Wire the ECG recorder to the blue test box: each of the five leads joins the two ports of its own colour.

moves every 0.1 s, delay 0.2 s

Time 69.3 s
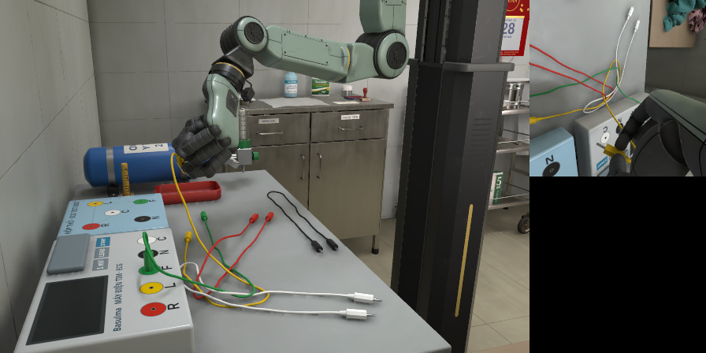C517 R465554446421560490541539417000t522543629i524568631m508554575r486552567e570510519

R495496486488510509500
R495497486488509508500
R495499486489508508500
R495498486490507507500
R496498488491506506500
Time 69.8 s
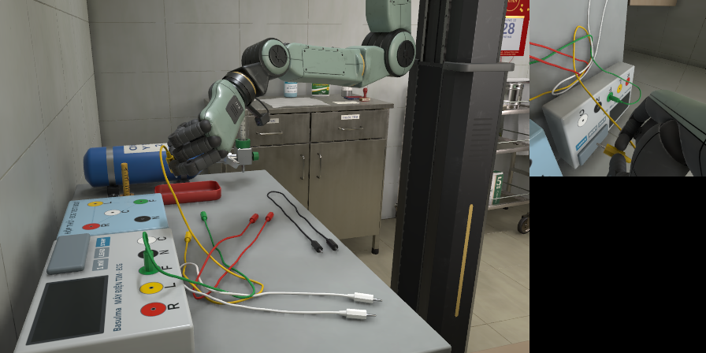C517 R461551439411545494518523404000t522543629i524568631m508554575r486552567e573510523

R496499490493506505500t503514493i503485491
R497500490495504504500t503512494i503487492
R497499491495503503500t502508496i501490494r500500499
R497499493496503503500t502507497i499492495
R498499493497503503500
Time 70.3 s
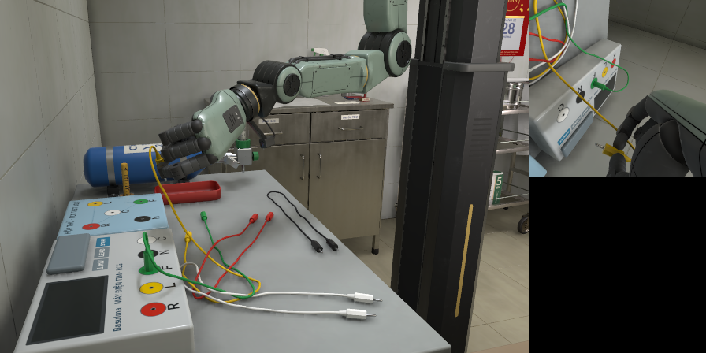C517 R459550433407536499506510401000t522543629i527568631m508554575r486552567e570510522

R498500493497502502500t501509496
R497499494497502502500
R498500495497502502500
R498500494497502502500
R497499492497502501500
